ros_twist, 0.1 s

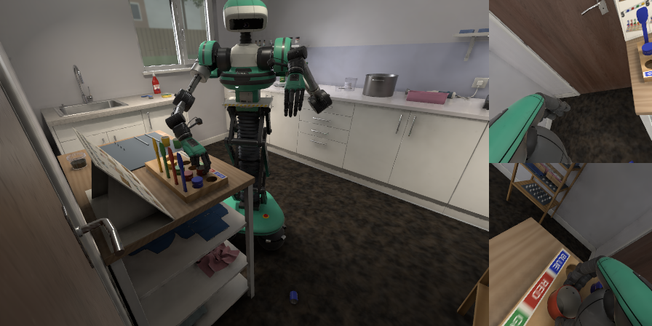R 570 -74 906, -1 1 -100, 46 89 0, 39, tips 14 19 124, 24 73 126, 6 73 125, -10 43 56, -22 42 51. L 419 267 1128, 0 0 -100, -100 0 0, 96, tips 15 12 123, 21 -106 124, 4 -106 125, -13 -107 122, -28 -104 102. Base. Camera 1315 304 1347, -86 -22 -46, -23 97 -3

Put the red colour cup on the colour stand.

right_twist: {linear: {x: 0.000, y: 0.000, z: 0.000}, angular: {x: 0.00, y: 0.00, z: 0.00}}
right_gripper: {position: 0.042}
right_thumb: {thumb_x: -0.001, thumb_y: -0.011, thumb_z: 0.001}
right_index: {index_x: 0.000, index_y: 0.000, index_z: 0.000}
right_middle: {middle_x: 0.000, middle_y: 0.000, middle_z: 0.000}
right_ring: {ring_x: 0.000, ring_y: 0.000, ring_z: 0.000}
right_little: {little_x: 0.000, little_y: 0.000, little_z: 0.000}
left_twist: {linear: {x: 0.000, y: 0.000, z: 0.000}, angular: {x: 0.00, y: 0.00, z: 0.00}}
left_gripper: {position: 0.096}
left_thumb: {thumb_x: 0.000, thumb_y: 0.000, thumb_z: 0.000}
left_index: {index_x: 0.000, index_y: 0.000, index_z: 0.000}
left_middle: {middle_x: 0.000, middle_y: 0.000, middle_z: 0.000}
left_ring: {ring_x: 0.000, ring_y: 0.000, ring_z: 0.000}
left_little: {little_x: 0.000, little_y: 0.000, little_z: 0.000}
cmd_vel: {linear: {x: 0.000, y: 0.000}, angular: {z: 0.00}}
